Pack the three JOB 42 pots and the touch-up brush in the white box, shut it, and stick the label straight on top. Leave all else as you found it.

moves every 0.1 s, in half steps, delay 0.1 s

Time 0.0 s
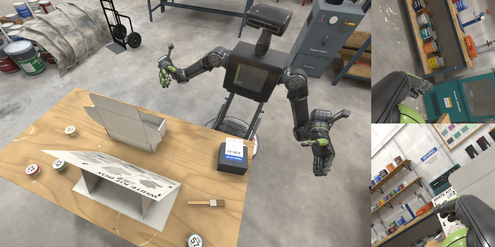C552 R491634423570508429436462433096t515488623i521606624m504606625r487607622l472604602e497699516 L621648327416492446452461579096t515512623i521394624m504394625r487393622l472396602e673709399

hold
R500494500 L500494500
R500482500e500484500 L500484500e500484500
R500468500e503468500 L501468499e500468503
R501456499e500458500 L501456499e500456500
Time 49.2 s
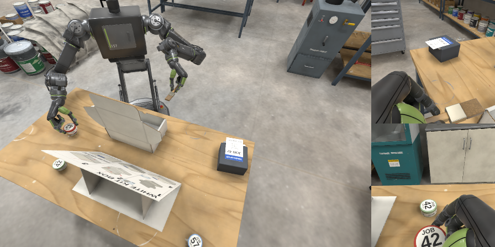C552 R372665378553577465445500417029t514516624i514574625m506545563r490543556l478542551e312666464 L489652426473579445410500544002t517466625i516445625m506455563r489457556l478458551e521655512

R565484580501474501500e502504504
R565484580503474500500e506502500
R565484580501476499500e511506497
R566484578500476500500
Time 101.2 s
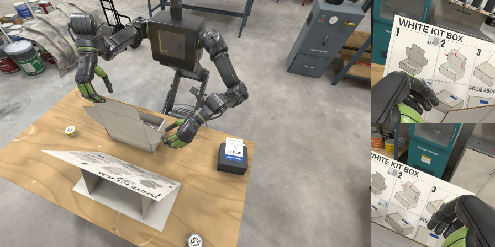C552 R432607367533594489464501407034t515523624i521571625m504571625r488572622l472574609e409612452 L483643350420557516520500598034t515477624i521429625m504428625r487428621l472426609e568652420

Re539518487
Re535512489
hold
hold
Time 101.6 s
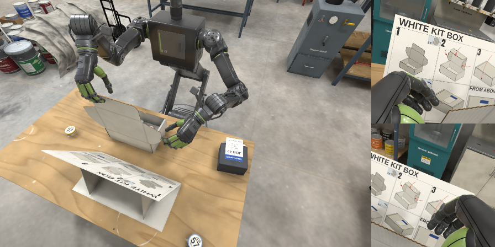C552 R432608367533594489464501407034t515523624i521571625m504571625r488572622l472574609e417617449 L483644350420557516520500598034t515477624i521429625m504428625r487428621l472426609e568652420

R497500503
hold
hold
R504506507500502500500t500505500i500495500m500495500r500495500l500495500
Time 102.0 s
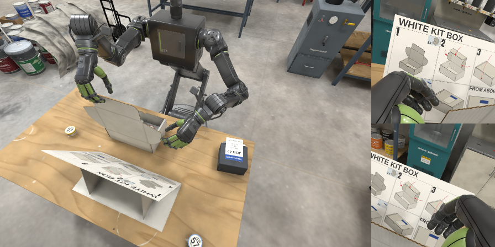C552 R431608367532594489464501407034t515523624i521571625m504571625r488572622l472574609e417617449 L483644350420557516520500598034t515477624i521429625m504428625r487428621l472426609e568652420

R512516508500504500500
R514524505i500495500m500495500r500495500l500495500e492522503
R511526502t500504500i500495500m500495500r500495500l500495500e485518505
R507526501i500495500m500495500r500495500l500495500e485514505
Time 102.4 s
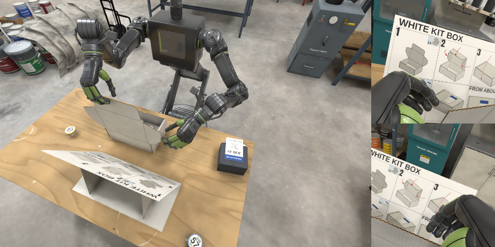C552 R434612367532594488462501407024t515527624i521566625m504566625r488566622l472568609e416620449 L483644350419557516520500598034t515477624i521429625m504428625r487428621l472426609e568652420

R506518500t500503500i500495500m500495500r500495500l501495500
R503510503t500503500i500495500m500495500r500495500l501494500
Rt500504500i500495500m500495500r500495500l500495500
Rt500504500i500495500m500494500r500495500l500495500
